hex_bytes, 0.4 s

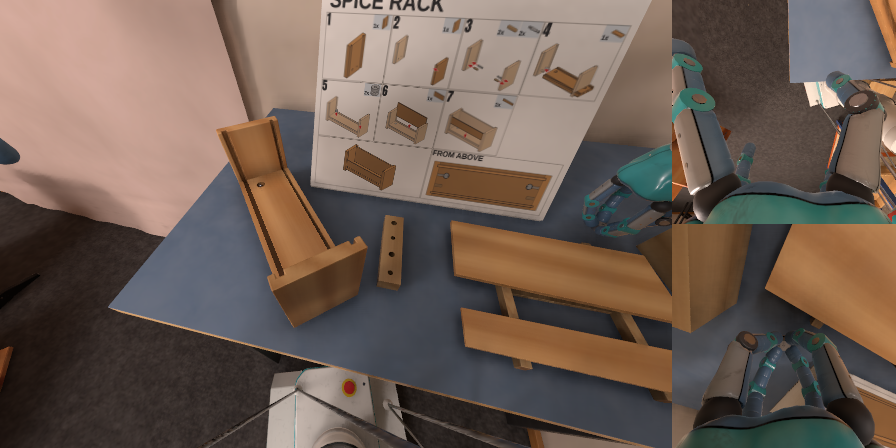R 420 275 216, 7 100 1, -86 6 50, 10, tips 0 -11 123, 11 0 124, 0 12 123, -12 0 123. L -320 103 121, 0 100 2, 87 -1 50, 112, tips 0 63 123, 96 0 109, 0 -63 124, -95 0 109. Base. Head -5 52. Camera 309, 0 79 62, 100 0 0

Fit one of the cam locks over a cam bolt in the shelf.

A12B1F5EA8DE813A95FFF8008008008008008008008008008008008008008008008008008001B0800800800800800800800800800800800800800800800800800
